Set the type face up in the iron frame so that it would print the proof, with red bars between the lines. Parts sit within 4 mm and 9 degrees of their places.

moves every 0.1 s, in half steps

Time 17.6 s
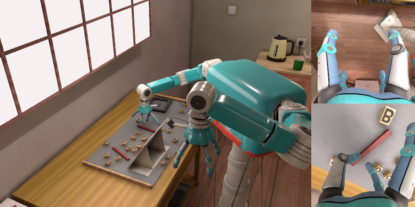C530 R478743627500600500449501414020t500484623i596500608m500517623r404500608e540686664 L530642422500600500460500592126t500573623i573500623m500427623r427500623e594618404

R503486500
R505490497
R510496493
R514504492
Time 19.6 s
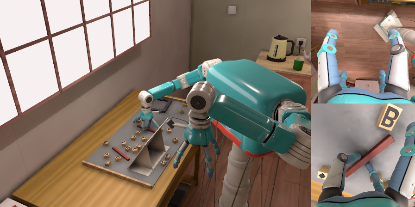C530 R480753624500600500449500414020t500484623i596500608m500517623r404500608e542690662 L530642422500600500460500592126t500573623i573500623m500427623r427500623e594618404

Rt500505500m500493500
hold
hold
Rm500496499
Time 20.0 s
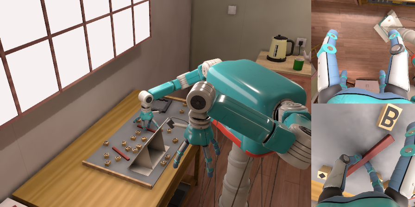C530 R480753624500600500449500414012t500487624i596500608m500513624r404500608e542690662 L530642422500600500460500592126t500573623i573500623m500427623r427500623e594618404

Rt500503499m500494499
Rt500504498m500492498
Rt500505497m500490496
Rt500506496m500489495
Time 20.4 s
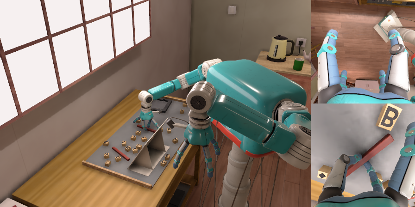C530 R480753624500600500449500414010t500487624i596500608m500511624r404500608e542690662 L530642422500600501460500592126t500573623i573500623m500427623r427500623e594618404

Rm500488494
Rt500508495m500489493
hold
hold
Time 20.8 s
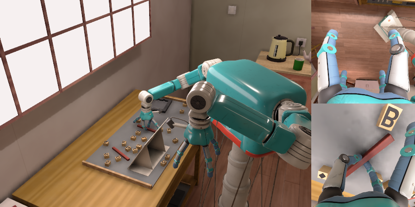C530 R480753625500600500449500414010t500488623i596500608m500511623r404500608e542690662 L530642422500600500460500592126t500573623i573500623m500427623r427500623e594618404

R502490499
R502480499
R502466503
R503454508500504500500
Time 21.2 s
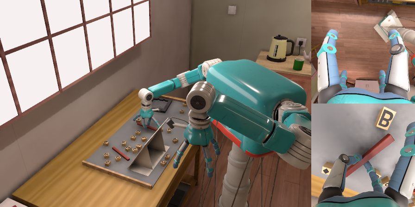C530 R480748625500600500449500414010t500488622i596500608m500511623r404500608e542688663 L530642422500600500460500592126t500573623i573500623m500427623r427500623e594618404

R509460530501516502500e518486519
R518474556501530502500
R529486585501546504500
R534492609500558507500
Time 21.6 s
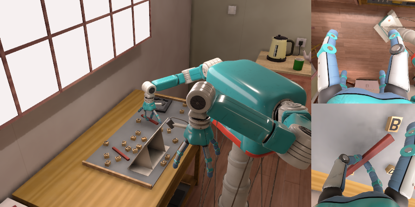C530 R485743639497600501427498431010t500488622i596500608m500511623r404500608e549685669 L530642422501600501460500592126t500573623i573500623m500427623r427500623e594618404

R538496618500562507500
R539496620500564507500
R538496618500564507500
R538496618497564507500
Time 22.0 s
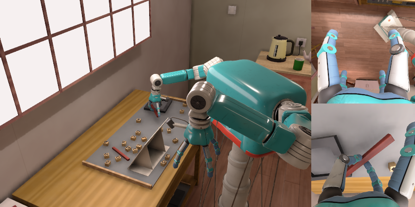C530 R493743666493600502404493474010t500488622i596500608m500511623r404500608e566681674 L530642422501600501460500592126t500573623i573500623m500427623r427500623e594618404

R537496621497564507500
R538496618497562507500
R535496608497558507500
R530498594497550507500
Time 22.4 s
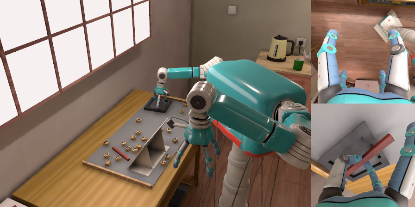C530 R500742690489599504403488519010t500488622i596500608m500511623r404500608e577681675 L530642422500600501460500592126t500573623i573500623m500427623r427500623e594618404

R520498562499534506500
R510498532500518503500
R504496512
hold
